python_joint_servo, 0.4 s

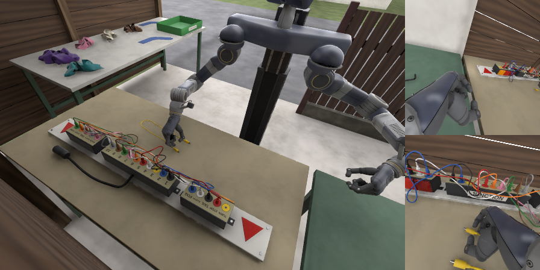R joints 81 40 -85 104 45 -59 35, 501 -241 811, 10 44 -89, 98 -22 0, 11, tips 18 28 106, 18 65 108, 7 43 75, -10 41 66, -22 39 59. L joints 105 69 -87 79 130 -71 -14, 394 428 921, 8 -82 -57, -100 -9 0, 11, tips 17 -29 107, 17 -66 108, 7 -43 74, -10 -40 66, -21 -40 59. Torso joints 513. Base. Camera 996 136 1482, -64 -32 -70, -50 87 6
right.servo_j([1.418, 0.703, -1.480, 1.811, 0.788, -1.035, 0.615])
right.gripper.move(0.011)
right.move_thumb(0.018, 0.028, 0.106)
right.move_index(0.018, 0.065, 0.108)
right.move_middle(0.007, 0.043, 0.075)
right.move_ring(-0.010, 0.041, 0.066)
right.move_little(-0.022, 0.039, 0.059)
left.servo_j([1.834, 1.207, -1.512, 1.371, 2.277, -1.240, -0.242])
left.gripper.move(0.011)
left.move_thumb(0.017, -0.029, 0.107)
left.move_index(0.017, -0.066, 0.108)
left.move_middle(0.007, -0.043, 0.074)
left.move_ring(-0.010, -0.040, 0.066)
left.move_little(-0.021, -0.040, 0.059)
torso.move(0.513)
base.move(0.000, 0.000, 0.000)

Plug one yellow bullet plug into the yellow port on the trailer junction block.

right.servo_j([1.411, 0.700, -1.479, 1.799, 0.783, -1.024, 0.617])
right.move_index(0.017, 0.065, 0.107)
left.servo_j([1.834, 1.208, -1.511, 1.372, 2.278, -1.241, -0.240])
left.move_thumb(0.017, -0.028, 0.106)
left.move_little(-0.022, -0.040, 0.059)
torso.move(0.512)
